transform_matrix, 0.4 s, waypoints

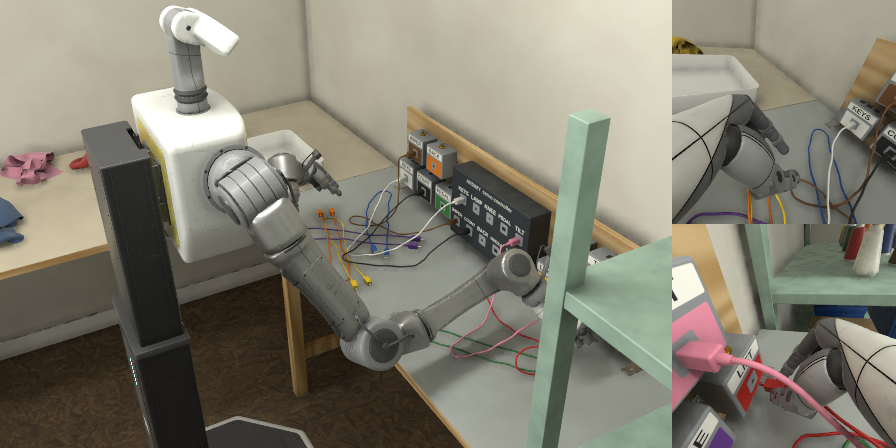R 713 -496 876, 63 -3 -78, -5 -100 0, 2, tips 16 37 134, 18 62 135, 7 49 67, -11 47 59. L 500 300 922, 68 -19 -71, -26 -97 0, 13, tips 15 -30 134, 16 -71 136, 7 -47 80, -11 -43 71. Base. Camera -281 -1371 1916, 36 78 -52, 89 -44 -4
right matrix: 0.776 -0.048 0.630 0.713 -0.037 -0.999 -0.031 -0.496 0.630 0.001 -0.776 0.876; gripper: 0.002; thumb: 0.016 0.037 0.134; index: 0.018 0.062 0.135; middle: 0.007 0.049 0.067; ring: -0.011 0.047 0.059
left matrix: 0.686 -0.261 0.679 0.500 -0.183 -0.965 -0.187 0.300 0.704 0.004 -0.710 0.922; gripper: 0.013; thumb: 0.015 -0.030 0.134; index: 0.016 -0.071 0.136; middle: 0.007 -0.047 0.080; ring: -0.011 -0.043 0.071
base: 0.000 0.000 0.000

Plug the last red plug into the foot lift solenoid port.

right matrix: 0.776 -0.048 0.629 0.718 -0.036 -0.999 -0.031 -0.499 0.630 0.001 -0.777 0.875; gripper: 0.000; thumb: 0.018 0.054 0.128; index: 0.020 0.046 0.128; middle: 0.007 0.048 0.068; ring: -0.011 0.047 0.060
left index: 0.015 -0.072 0.135; middle: 0.007 -0.047 0.078; ring: -0.011 -0.044 0.071
